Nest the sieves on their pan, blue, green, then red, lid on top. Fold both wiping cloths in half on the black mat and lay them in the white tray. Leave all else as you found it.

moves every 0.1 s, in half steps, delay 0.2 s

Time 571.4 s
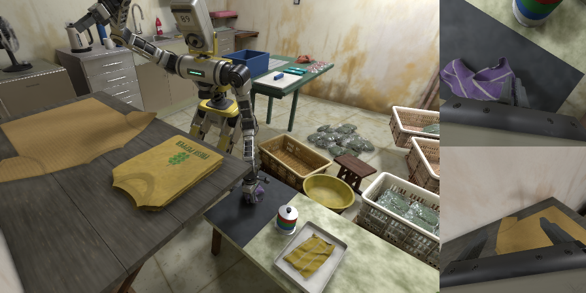C535 R360529495425546453446499584110e371545571 L538734458517598490449500414007e536661532

L483538448492510490500
L484534454494510491500
L487528463495508493500
L494514479
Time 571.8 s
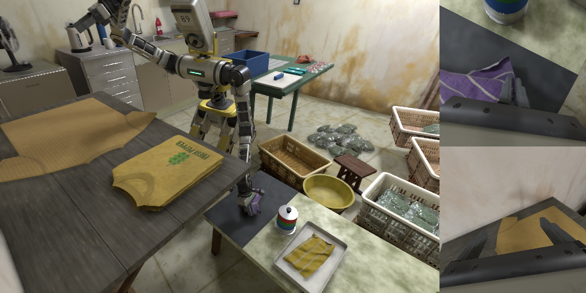C535 R360529494425546453446499584110e371545571 L534744445525595483443500418007e531661519

hold
L500500500498500500500
hold
hold
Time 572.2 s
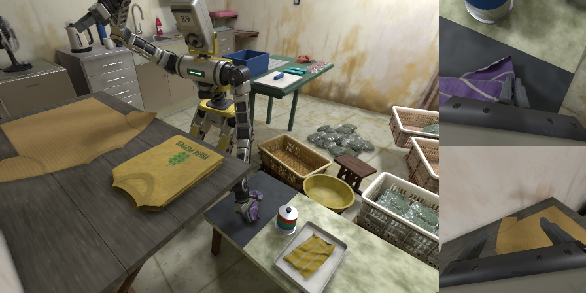C535 R360529494425546453446499584110e371545571 L533748440527594480441500420007e529660513

L497478506499502504500
L494454513496504509500e516506548
L493438517496506511500e520504559
L492432519495506513500
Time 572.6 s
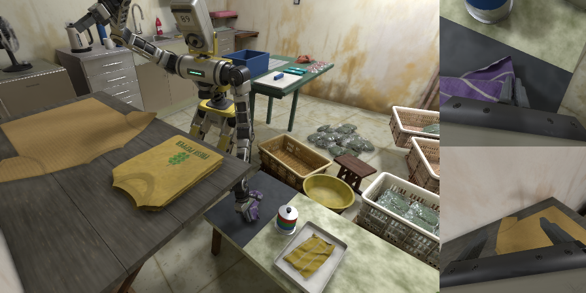C535 R360529494425546453446499584110e371545571 L532746440526594479440499420007e530661515

L490422523497508516500
L487412528498510520500
L482404529498512522500
L480398531498514522500e530490544
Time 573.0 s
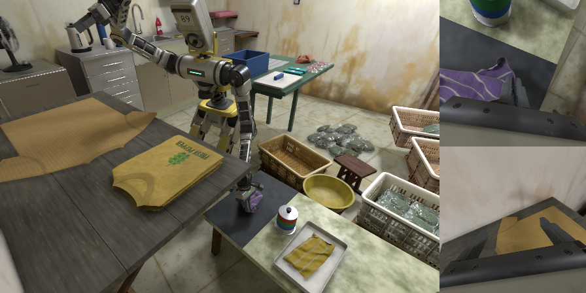C535 R360529494425546453446499584110e371545571 L530731445515596475437490423007e535661527

L477396534502516523500e526490535
L473396536504518523500e525490521
L469396535506520521500e525490507
L467398537509520518500e520494493
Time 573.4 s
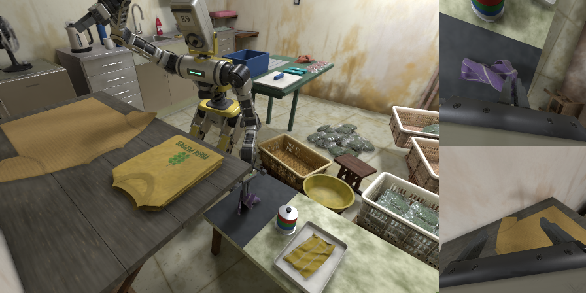C535 R360529495425546453446499584110e371545571 L526709452497596474432478430007e542659537

L469408533509520516500e513496484
L473422527508518512500e512498480
L478436522505512507500e522494480
L483452517502510502500e532490481
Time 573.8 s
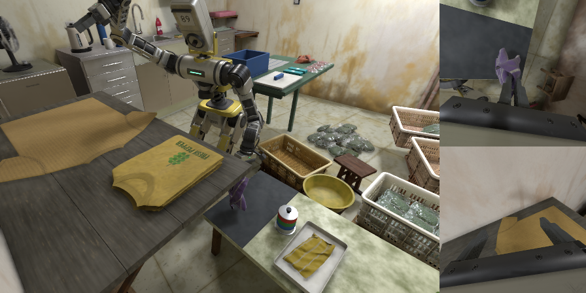C535 R360529494425546453446499584110e371545571 L520689458482596479427472438007e546657537

L490474510e525492488
hold
hold
hold
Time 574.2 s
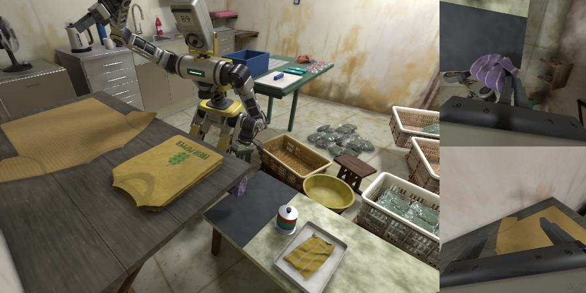C535 R360529495425546453446499584110e371545571 L516677463476596483422471445007e552656533

hold
hold
hold
hold
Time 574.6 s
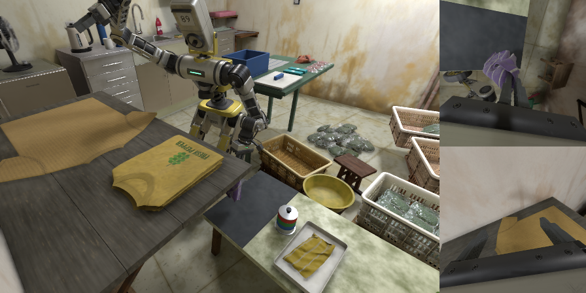C535 R360529494425546453446499584110e371545571 L516677463476596483422471445007e552655533

hold
hold
hold
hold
